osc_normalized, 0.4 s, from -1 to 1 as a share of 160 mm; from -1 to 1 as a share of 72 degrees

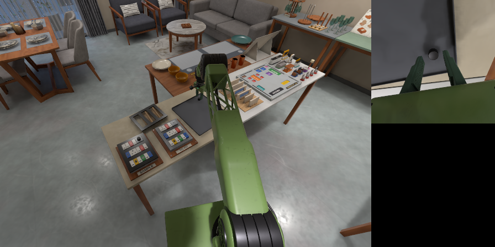R 1111 -142 30, 0 0 -100, 89 46 0, 44. Head -11 49. Camera 16 181 987, 65 -12 -75, -18 -98 0

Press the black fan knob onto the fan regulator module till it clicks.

[0.001, -0.003, -0.107, -0.001, -0.006, 0.000, 0.64, 0.000, 0.000]
